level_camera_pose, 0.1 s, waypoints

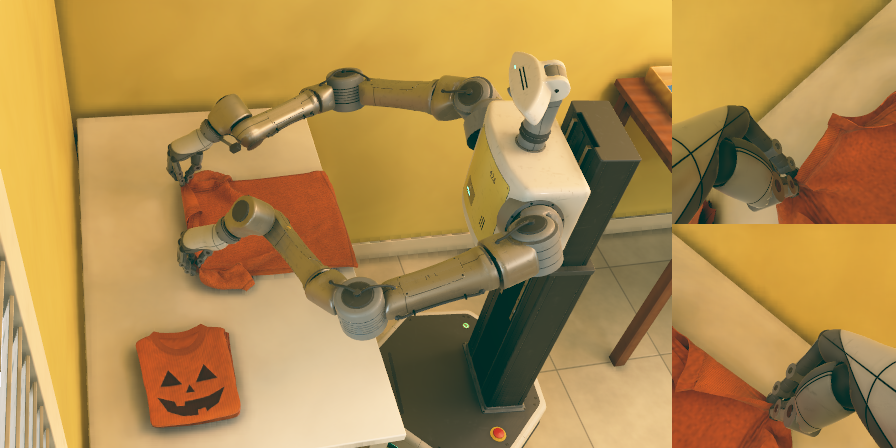R -219 1528 1556, -10 99 -4, -94 -11 -32, 0, tips 17 43 134, 26 53 135, 8 51 135, -11 52 132. L -156 1528 1275, -10 99 -1, 99 10 4, 0, tips 17 -42 135, 26 -54 136, 4 -50 135, -11 -51 132. Base. Camera 2365, 9 72 68, 99 -12 0
R445882639490599496406489468000t500500500i500500500m500500500r500500500 L461882569490599499599510504000t500500500i500500500m500500500r500500500 B500500500

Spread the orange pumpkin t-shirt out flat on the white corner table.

R445884639498600500406498467000t504536480i493479489m497488494r500501500 L461884569499600500600501504000t505461480i493523488m501510494r500499500
